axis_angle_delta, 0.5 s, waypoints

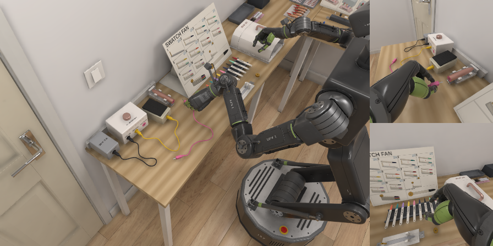R 463 -225 184, 29 53 -80, 88 -48 0, 17, tips 15 25 125, 15 70 126, 6 43 74, -10 40 66, -21 39 60. L 584 182 70, 60 -7 -80, -11 -99 0, 1, tips 16 -35 124, 16 -57 126, 7 -45 62, -11 -43 56, -22 -42 51. Base. Camera 64 928 1119, 35 -49 -80, -81 -59 1

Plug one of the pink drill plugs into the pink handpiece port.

right position: 0.0 0.0 0.0; rotation: -0.96 -0.06 0.26 0.1; gripper: 1.7; thumb: 0.0 0.0 0.0; index: 0.0 0.0 0.0; middle: 0.0 0.0 0.0; ring: 0.0 0.0 0.0; little: 0.1 0.0 0.0
left position: 2.9 1.1 -2.8; rotation: 0.00 -0.04 1.00 8.9; gripper: 0.0; thumb: 0.2 -1.8 -0.6; index: 0.3 1.7 -0.7; middle: 0.0 0.0 0.0; ring: 0.0 0.0 0.0; little: 0.1 0.1 0.0
base: 0.0 0.0 0.0
